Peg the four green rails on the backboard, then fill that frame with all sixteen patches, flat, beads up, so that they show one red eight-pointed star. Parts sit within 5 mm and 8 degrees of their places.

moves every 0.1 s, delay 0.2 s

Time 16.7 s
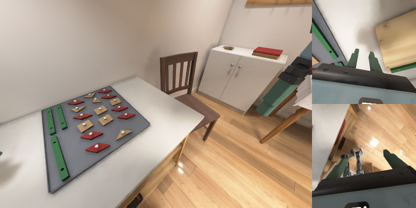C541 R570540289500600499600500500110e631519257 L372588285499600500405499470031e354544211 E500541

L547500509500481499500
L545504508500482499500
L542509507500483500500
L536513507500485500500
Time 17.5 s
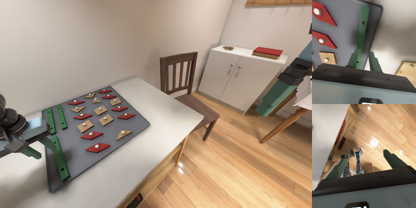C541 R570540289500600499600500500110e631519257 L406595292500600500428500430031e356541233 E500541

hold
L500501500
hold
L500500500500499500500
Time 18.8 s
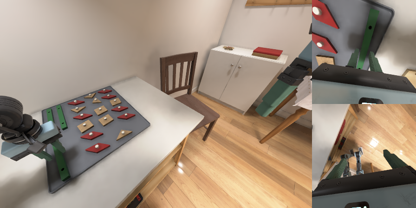C541 R570540289500600499600500500110e631519257 L407601292500600500430500428031e357542235 E500541

hold
hold
hold
L500500499500500500469
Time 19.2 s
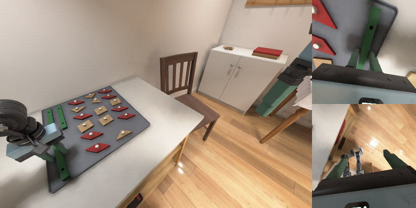C541 R570540289500600499600500500110e631519257 L407603293500600500430500428031e357543235 E500541

hold
hold
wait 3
L500496500
L498490499
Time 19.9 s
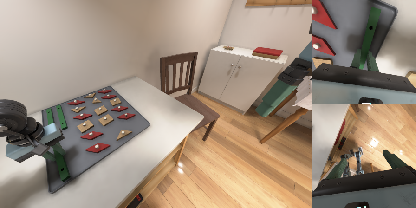C541 R570540289500600499600500500110e631519257 L407603292500600500430500428019e357543235 E500541

L492480496
L483472492
L471471486500499500500
L461476481
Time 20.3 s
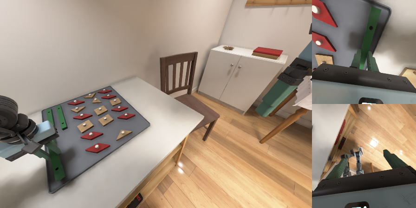C541 R570540289500600499600500500110e631519257 L402594290500600500430500428019e356542230 E500541

L454486478
L452495476
L451499476e500509455
Re500502501 L451500476500499500500e503511460
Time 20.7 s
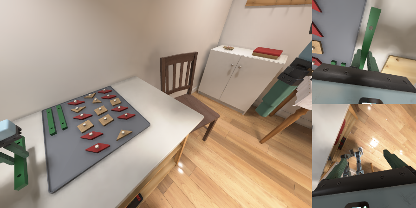C541 R570540289500600499600500500110e631519257 L383588280500600500431500428019e354543212 E501541

L451500476e505510463
L451500476e506507468
L450501476e506504472
L451500477e506503476
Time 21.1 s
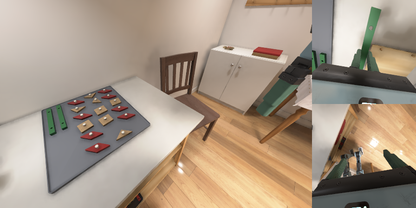C541 R570540289500600499600500500110e631519257 L361588269501600500432500427019e356547195 E500541

L451500476500499501500e506502480
Re500499500 L451500476e505496483
L452500476
L452500477
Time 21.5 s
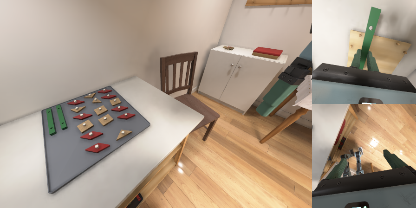C541 R570540289500600499600500500110e631519257 L343589260500600500432500426019e359548186 E500541

L453503478
L457506480500499500500e501501498
L464510483
L471513486
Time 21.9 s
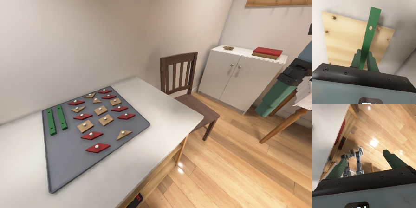C541 R570540289500600499600500500110e631519257 L323590250501600500433500426019e359546184 E500541

L480512491
L487509494
L494505497
L498502499
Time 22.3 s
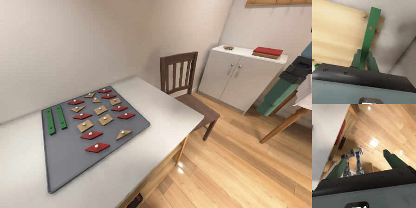C541 R570539289500600499600500500110e630519257 L314594246501600500433500426019e359546184 E500541

hold
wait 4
L499501500
L498501498
L497502496
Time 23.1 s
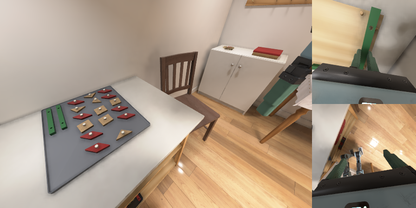C541 R570539289500600499600500500110e630519257 L313595245500600500433500426019e359546184 E500541

L496502495
L496502496
L496501496500500501500
L496501496
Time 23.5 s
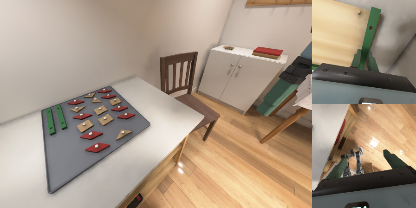C541 R570539289500600499600500500110e630519257 L312596244501600500433500426019e359545184 E500541

L496502496
L497503496
L498504498
L499504500
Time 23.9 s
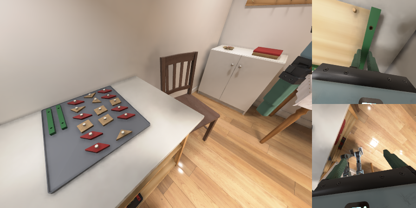C541 R570539289500600499600500500110e630519257 L310596242500600500433500426019e360545183 E500541

hold
L500502501e500505500
L500503500
L500505500
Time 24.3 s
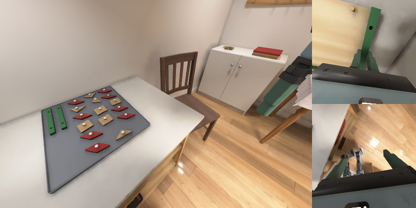C541 R570540289500600499600500500110e630519257 L310598242500600500433499426019e360547183 E500541

L500506499
L500505499
L500504499
L500503499
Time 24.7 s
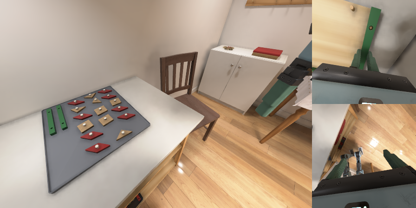C541 R570540289500600499600500500110e631519257 L310601242500600500433500426019e360547183 E500541

hold
hold
L500502499500500500512
hold
hold
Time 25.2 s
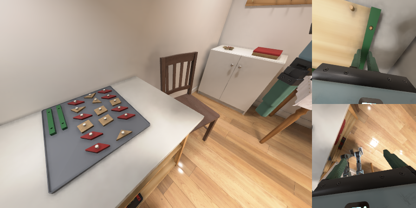C541 R570540289500600499600500500110e630519257 L310601242500600500433500426019e360547183 E500541

L500499501
L500498501
L500494501
L502487503
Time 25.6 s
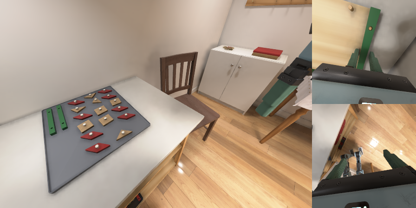C541 R570540289500600499600500500110e631519257 L310601242500600500433500426031e360547183 E500541

L507477510
L513472520
L521476532500501500500e493498518
L527484541e493501522
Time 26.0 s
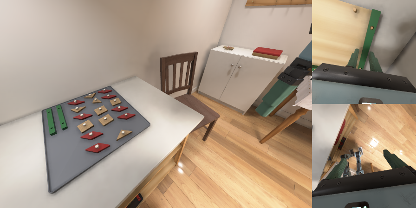C541 R570540289500600499600500500110e631519257 L313593246500600500433500426031e359545185 E500541

L529492545500501500500
L530498546
L530500547500502500500
L531500547
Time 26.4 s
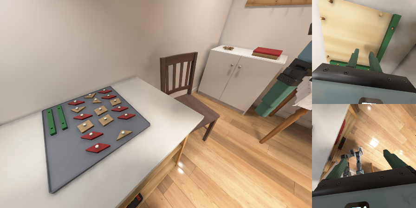C541 R570540289500600499600500500110e631519257 L323588262499600500432499427031e356545195 E501541

L531499547500502499500
L531500547
L530500546500501500500
L530500546
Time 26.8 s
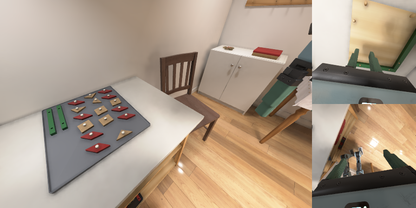C541 R570540289500600499600500500110e631519257 L338588285500600499430500429031e354543211 E500541

L530499546500501500500
L530500546500502500500
L530500546
L530500546501501500500e511495544
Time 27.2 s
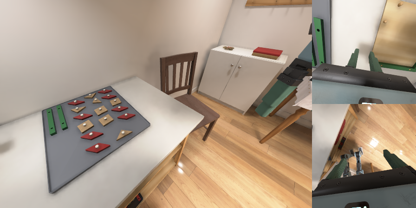C541 R570540289500600499600500500110e631519257 L349588303500600499429499430031e355542229 E500541

L530500546501502500500e515494544
L529501545e518496545
L528506544e521499543
L526511540500501500500e522501539
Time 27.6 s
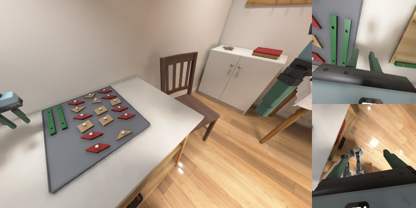C541 R570540289500600499600500500110e631519257 L362588323500600500427500431031e362540249 E500541

L522516532
L516517525501501500500
L510513517
L507508511
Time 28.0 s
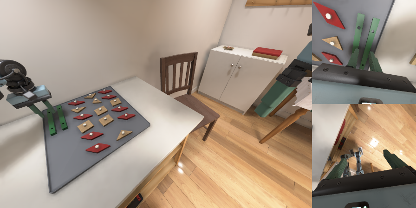C541 R570540289500600499600500500110e631519257 L372594339500600499426499432031e370542263 E500541

L503504505
L501502502
L500501500
hold
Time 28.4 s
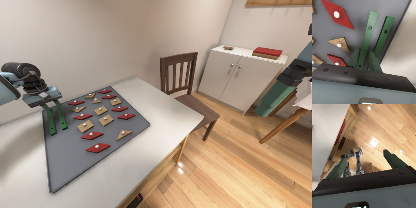C541 R570540289500600499600500500110e631519257 L374597343500600500426500433031e372543266 E500541

hold
L500504500
L499509500
L499513500
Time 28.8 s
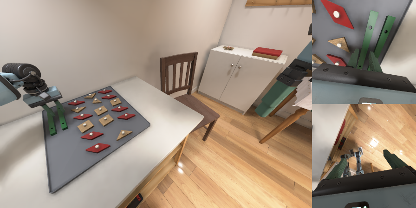C541 R570540289500600499600500500110e631519257 L374599343500600500426500433031e372543266 E500541

L499513500
L500510500
L500506500
hold
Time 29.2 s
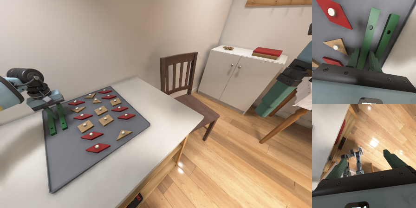C541 R570540289500600499600500500110e631519257 L374603343500600500426500433031e372545266 E500541

hold
hold
L500500500500501501469
hold
L500500500500500500500
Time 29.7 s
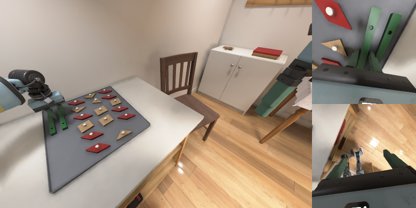C541 R570540289500600499600500500110e631519257 L374604343500600500426500433028e372545266 E500541

hold
hold
hold
L500496499
L499490498
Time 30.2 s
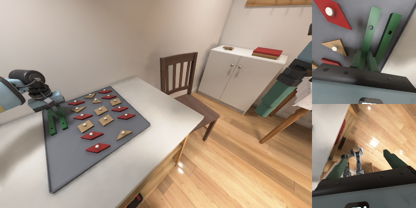C541 R570540289500600499600500500110e631519257 L374604343499600500426500433019e372545266 E500541

L495479492
L490471483500499500500
L483471471
L477477462500498500500
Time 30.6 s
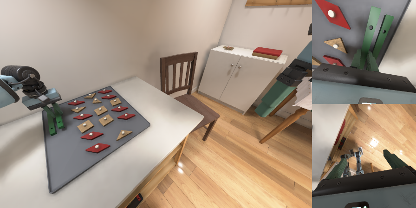C541 R570540289500600499600500500110e631519257 L372596339499600500426500433019e369543262 E500541

L474487456
L473495453499498500500
L472499452499497500500
L472500453
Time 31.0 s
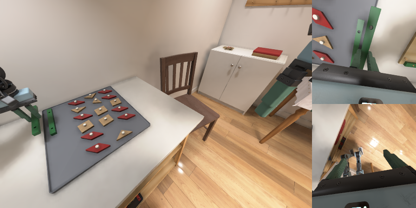C541 R570540289500600499600500500110e631519257 L361589321499600501428500431019e360541244 E500541

L472500453500498499500
L472501453500498499500
L473503455499498500500
L475505458499498500500e496504461
